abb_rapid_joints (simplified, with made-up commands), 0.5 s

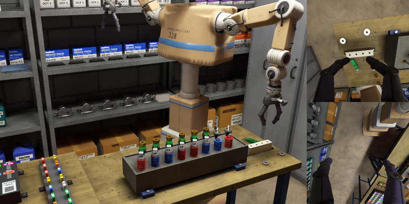R joints -12 146 32 110 -72 53 52, 312 -354 1334, 0 0 -100, 0 100 0, 126, tips 0 -74 146, 0 74 147. L joints -15 113 -55 113 -18 0 -100, 126 571 977, -1 -1 -100, 91 -41 0, 40, tips 0 29 146, 0 -28 147. Torso joints 673. Base. Camera 1452 1135 1582, -66 -66 -35, -71 71 0
T_ROB_R: MoveAbsJ [-12.2,146.3,31.6,110.2,-72.1,53.0,52.2], v10, fine, tool0;
T_ROB_R: g_MoveTo 126.1;
T_ROB_R: Set_thumb [0.0,-74.4,146.1];
T_ROB_R: Set_index [0.0,73.6,146.7];
T_ROB_L: MoveAbsJ [-14.6,113.1,-54.7,113.4,-18.1,0.4,-100.2], v10, fine, tool0;
T_ROB_L: g_MoveTo 40.2;
T_ROB_L: Set_thumb [0.0,28.7,145.7];
T_ROB_L: Set_index [0.0,-28.1,146.5];
Set_torso [673.1];
Set_base [0.0,0.0,0.0];

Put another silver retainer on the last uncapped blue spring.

T_ROB_R: MoveAbsJ [-12.2,146.2,31.6,110.3,-72.2,52.9,52.2], v10, fine, tool0;
T_ROB_L: MoveAbsJ [-10.7,79.2,-26.1,79.8,-51.6,-4.8,-112.8], v300, fine, tool0;
T_ROB_L: g_MoveTo 40.3;
T_ROB_L: Set_thumb [0.0,28.8,145.7];
T_ROB_L: Set_index [0.0,-28.1,146.4];
Set_base [-0.1,0.1,0.0];
